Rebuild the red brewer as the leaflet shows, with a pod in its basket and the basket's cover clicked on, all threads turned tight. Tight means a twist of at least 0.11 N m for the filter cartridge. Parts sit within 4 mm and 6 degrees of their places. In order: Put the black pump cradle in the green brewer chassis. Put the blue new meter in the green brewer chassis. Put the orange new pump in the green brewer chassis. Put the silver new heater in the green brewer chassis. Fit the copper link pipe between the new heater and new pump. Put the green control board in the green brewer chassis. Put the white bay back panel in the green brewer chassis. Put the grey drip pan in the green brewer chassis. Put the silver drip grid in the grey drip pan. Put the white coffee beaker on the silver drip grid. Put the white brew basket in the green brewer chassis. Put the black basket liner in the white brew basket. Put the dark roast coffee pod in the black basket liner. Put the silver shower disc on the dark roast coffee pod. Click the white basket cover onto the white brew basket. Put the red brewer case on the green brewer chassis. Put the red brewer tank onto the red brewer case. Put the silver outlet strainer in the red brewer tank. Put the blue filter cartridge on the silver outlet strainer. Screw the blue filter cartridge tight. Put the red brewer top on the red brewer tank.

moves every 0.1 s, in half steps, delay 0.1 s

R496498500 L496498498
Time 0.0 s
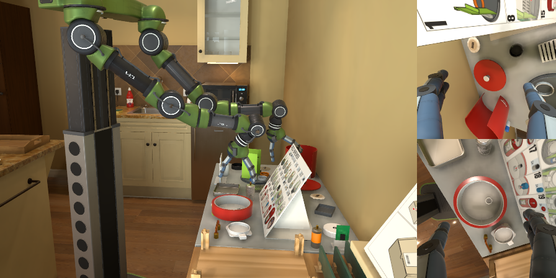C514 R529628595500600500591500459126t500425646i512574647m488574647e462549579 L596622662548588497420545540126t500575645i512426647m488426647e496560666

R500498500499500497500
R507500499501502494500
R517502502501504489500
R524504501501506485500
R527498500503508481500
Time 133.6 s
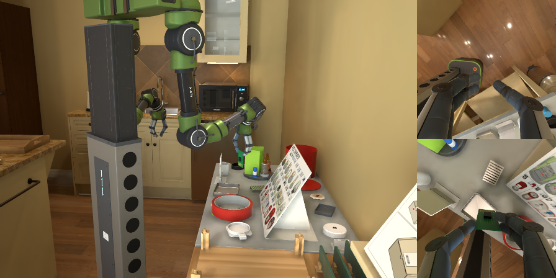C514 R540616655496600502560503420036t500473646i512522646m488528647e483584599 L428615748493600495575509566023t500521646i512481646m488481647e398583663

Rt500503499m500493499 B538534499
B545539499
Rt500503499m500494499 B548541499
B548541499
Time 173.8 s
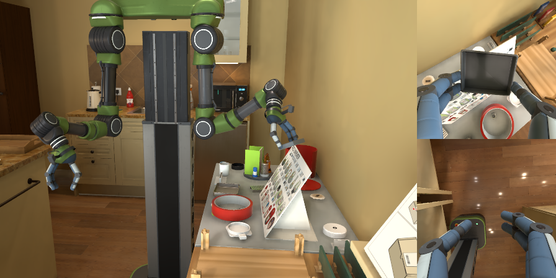C514 R365623554497599487400498509051t500465645i512533646m488534647e385582640 L573588578534586463428499431081t500549645i512451647m488451647e496582635

L389536448510546494500
L400554454514546494500
L412570457519546494500
L419582461521544495500
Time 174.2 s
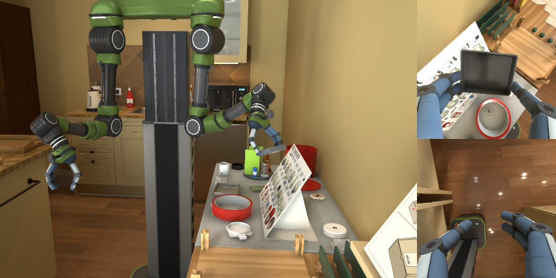C514 R365622554497599487400498509051t500465645i512533646m488534647e385582640 L551594568527587459411506455081t500549645i512451647m488451647e487581642

L422590463522544496500
L431602467523542498500
L446614475526540502500
L464622482526536506500
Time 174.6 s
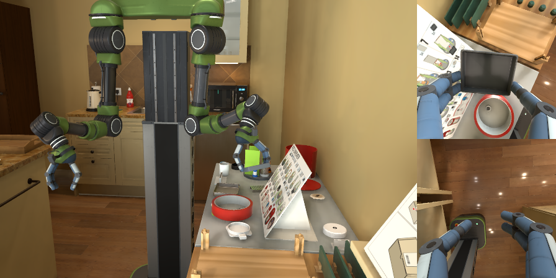C514 R365622554497599487400498509051t500465645i512533646m488534647e385582640 L539610562520592465403513479081t500549645i512451647m488451647e489581645

L482624491527530509500
L493610496520520510500
L497584501512512506500
L499554502
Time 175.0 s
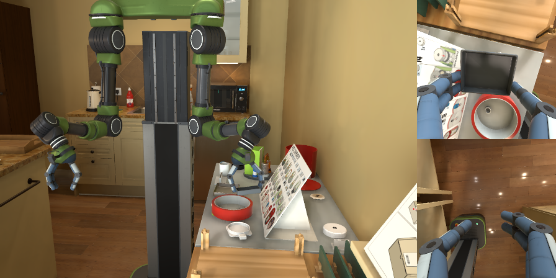C514 R365623554497599487400498509051t500465645i512533646m488534647e385582640 L535628560511596475401511496081t500549645i512451647m488451647e492582641

L501526503502502501500
hold
hold
L499498502
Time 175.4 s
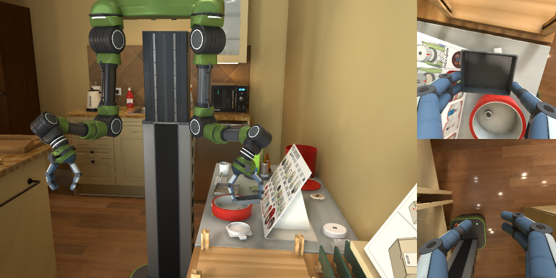C514 R365622554497599487400498509051t500465645i512533646m488534647e385582640 L535635560510597477400509499081t500549645i512451647m488451647e493582640

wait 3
L501498503
hold
hold
B500498504
B500492516
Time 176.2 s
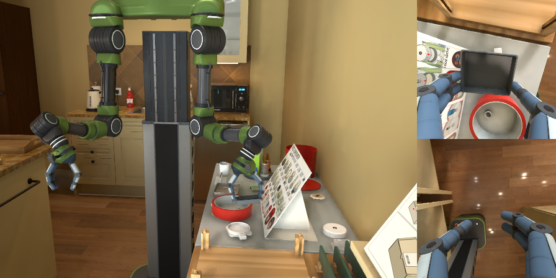C514 R365622554497599487400498508051t500465645i512533646m488534647e385582640 L536635560510597477400509498081t500549645i512451647m488451647e493582640

B500484532
B500475547
B501469559
B502465567
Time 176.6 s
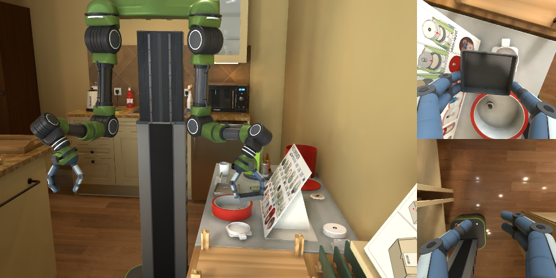C514 R370622547498599486400497498051t500465645i512533646m488534647e381582636 L539635571512597478401509488081t500549645i512451647m488451647e489582645

L497498501 B502464570
B501466567
B501470560
B501475549
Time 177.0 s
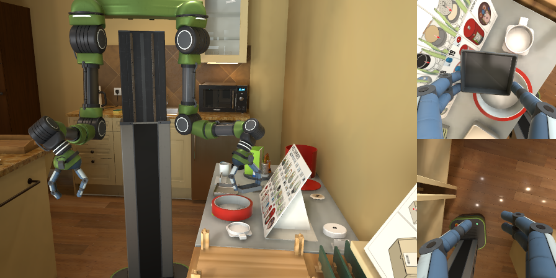C514 R379623533501599486403498476051t500465645i512533646m488534647e371582621 L539635593517597481406510467081t500549645i512451647m488451647e474582656

B500482535
B500491518
B500498511
B501498518
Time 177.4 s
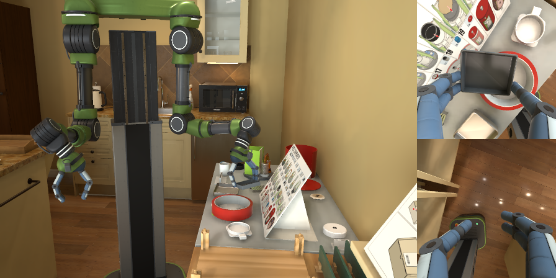C514 R383623529502599487405498470051t500465645i512533646m488534647e369582617 L538635600518597482409510460081t500549645i512451647m488451647e469582658

B501496534
B501493549
B501492561
B501491567
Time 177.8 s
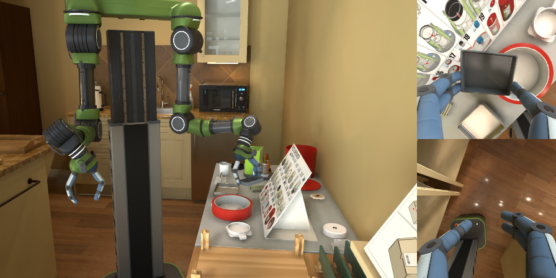C514 R397622526503599487409498459051t500465645i512533646m488534647e371582612 L543635614519597485414509450081t500549645i512451647m488451647e468582662

B501491569
B502491566
B502492559
B501494548
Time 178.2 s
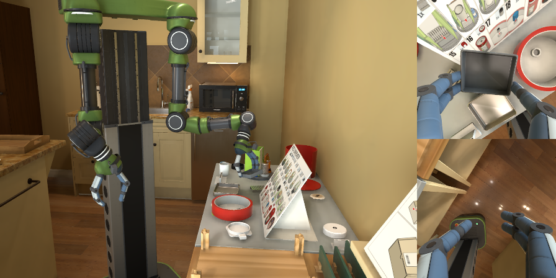C514 R422622522506599488420498440051t500465645i512533646m488534647e380582600 L546635640522597489427509433081t500549645i512451647m488451647e461582672

B500496533
B500498516
B500498510
B499497519
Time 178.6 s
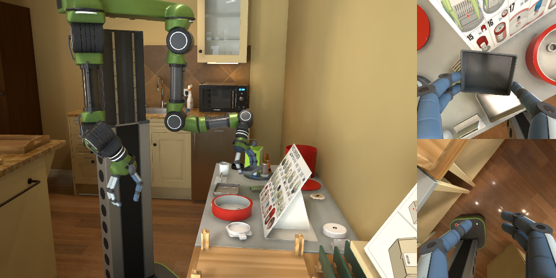C514 R430623523507599488424498435051t500465645i512533646m488534647e383582597 L546635648523597491431509428081t500549645i512451647m488451647e459582674

B499495536
B499494551
B498492562
B498491568
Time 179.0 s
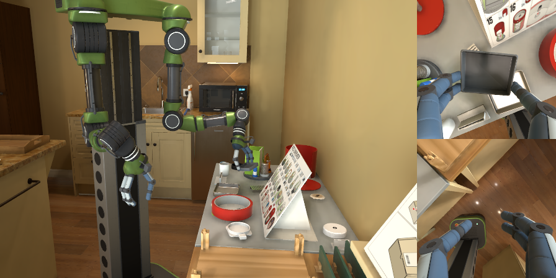C514 R446623525509599489434498425051t500465645i512533646m488534647e389582593 L543635666524597494442509419081t500549645i512451647m488451647e454582680

B498491569
B498492566
B498492559
B499494548
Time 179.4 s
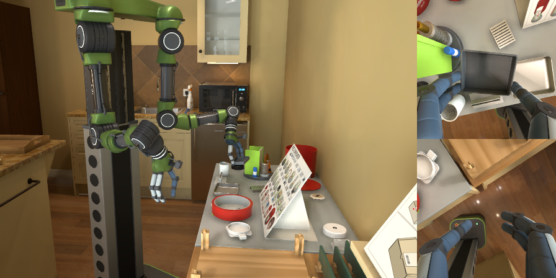C514 R467622533511599491449498414051t500465645i512533646m488534647e398582588 L535635690525597499459509409081t500549645i512451647m488451647e445582686

B499496533
B500498516
B502499510
B506500519
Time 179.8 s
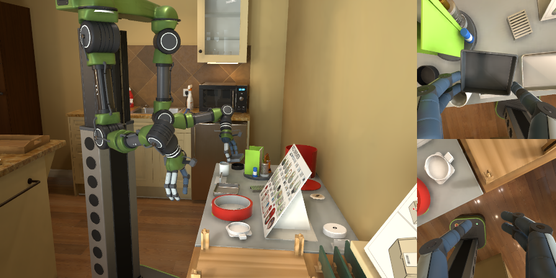C514 R474622536511599492455498411051t500465645i512533646m488534647e401582587 L532635697525597500465509407081t500549645i512451647m488451647e442582688

B512500536
B517499552
B520499562
B521500568
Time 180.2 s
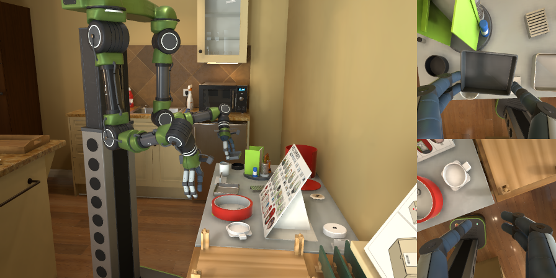C514 R491622543512599493466498406051t500465645i512533646m488534647e411582584 L529635709525597503476509403081t500549645i512451647m488451647e442582689

B522500569
B521500566
B518499558
B514500546
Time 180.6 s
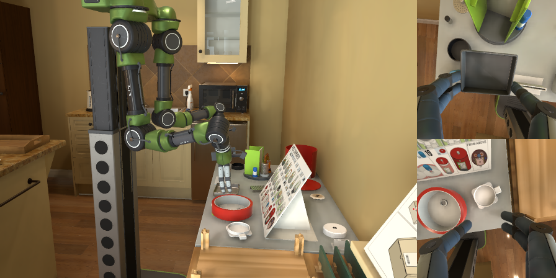C514 R519623558513599496485498401051t500465645i512533646m488534647e432582583 L524635728523597508495509401081t500549645i512451647m488451647e442582691

B509500530
B504500513
hold
hold
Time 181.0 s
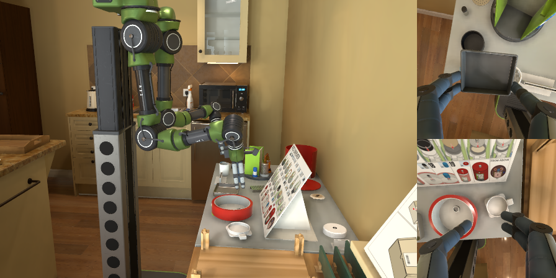C514 R529623565513599497493498400051t500465645i512533646m488534647e442582584 L521635736523597510503509400081t500549645i512451647m488451647e441582692

hold
hold
hold
hold
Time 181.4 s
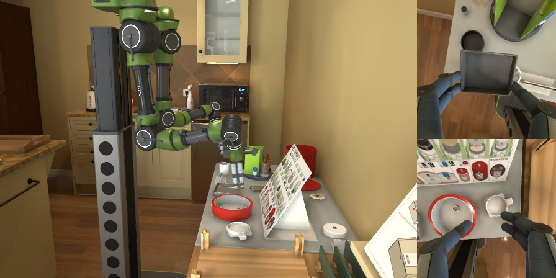C514 R528623565513599497492498400051t500465645i512533646m488534647e442582584 L521635735523597510503509400081t500549645i512451647m488451647e441582693

hold
hold
R498512486502496501500 L505498498499504502500
R501528471505492503500 L518498496498510504500
